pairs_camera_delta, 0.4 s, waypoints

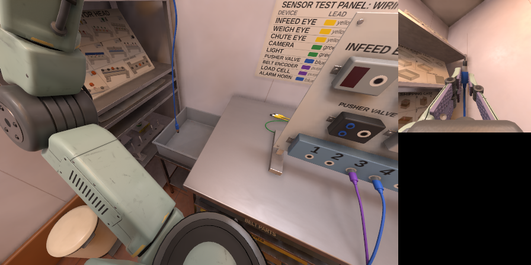R -74 -509 69, -16 -98 12, 98 -14 14, 13. Base. Head 10 45. Camera 1314, 0 -71 -71

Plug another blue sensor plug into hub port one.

position x=+0 y=+0 z=+0 grip=-13 | base forward=+0 left=+0 turn_left=+0.0 | head pan=-0.1 tilt=-0.1
